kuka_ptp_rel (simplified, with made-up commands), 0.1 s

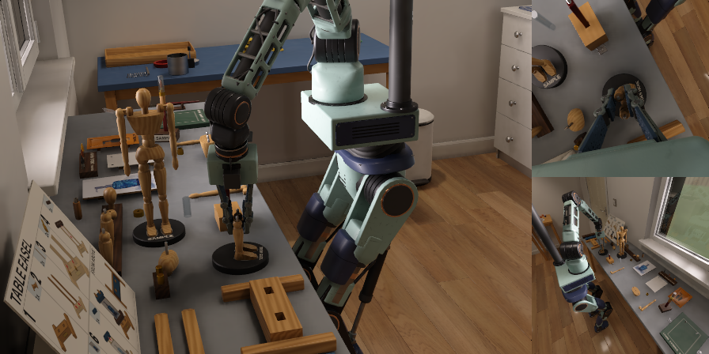R joints -66 49 -22 93 12 55 145, 359 344 82, -5 -25 -97, -97 25 -1, 20. Torso joints 377. Base. Camera 561 1679 723, -18 -91 -37, -98 21 -5

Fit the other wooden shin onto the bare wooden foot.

GRIP(38.1)
